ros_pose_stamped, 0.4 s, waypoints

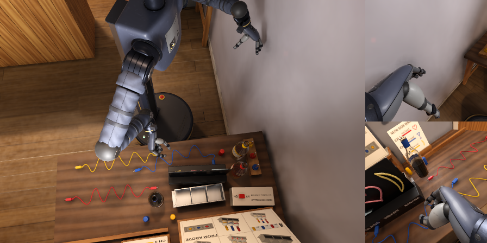R 226 -389 98, 81 0 -58, -23 -92 -32, 16, tips 14 26 124, 15 68 126, 7 44 74, -10 40 66, -22 39 59. L 439 216 298, -4 -20 -98, -98 -16 8, 96, tips 15 12 123, 21 -106 124, 4 -106 125, -13 -107 122, -28 -104 102. Base. Camera 386 -649 1350, -10 33 -94, 94 35 2
right_pose: {position: {x: 0.2262, y: -0.3895, z: 0.0984}, orientation: {x: -0.871, y: 0.178, z: -0.450, w: 0.090}}
right_gripper: {position: 0.0156}
right_thumb: {thumb_x: 0.0144, thumb_y: 0.0255, thumb_z: 0.1240}
right_index: {index_x: 0.0151, index_y: 0.0684, index_z: 0.1255}
right_middle: {middle_x: 0.0067, middle_y: 0.0440, middle_z: 0.0744}
right_ring: {ring_x: -0.0101, ring_y: 0.0404, ring_z: 0.0658}
right_little: {little_x: -0.0216, little_y: 0.0394, little_z: 0.0592}
left_pose: {position: {x: 0.4394, y: 0.2158, z: 0.2975}, orientation: {x: 0.760, y: -0.642, z: 0.049, w: 0.091}}
left_gripper: {position: 0.0960}
left_thumb: {thumb_x: 0.0151, thumb_y: 0.0120, thumb_z: 0.1231}
left_index: {index_x: 0.0211, index_y: -0.1056, index_z: 0.1242}
left_middle: {middle_x: 0.0040, middle_y: -0.1062, middle_z: 0.1253}
left_ring: {ring_x: -0.0125, ring_y: -0.1069, ring_z: 0.1215}
left_little: {little_x: -0.0281, little_y: -0.1044, little_z: 0.1022}
base: {forward: 0.0000, left: 0.0000, turn_left: 0.000}

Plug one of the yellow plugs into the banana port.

right_pose: {position: {x: 0.1119, y: -0.4273, z: 0.0921}, orientation: {x: -0.908, y: -0.053, z: -0.408, w: 0.076}}
right_thumb: {thumb_x: 0.0143, thumb_y: 0.0258, thumb_z: 0.1240}
right_index: {index_x: 0.0146, index_y: 0.0674, index_z: 0.1255}
right_middle: {middle_x: 0.0066, middle_y: 0.0441, middle_z: 0.0746}
right_little: {little_x: -0.0207, little_y: 0.0394, little_z: 0.0589}
left_pose: {position: {x: 0.4394, y: 0.2158, z: 0.2976}, orientation: {x: 0.760, y: -0.642, z: 0.049, w: 0.091}}
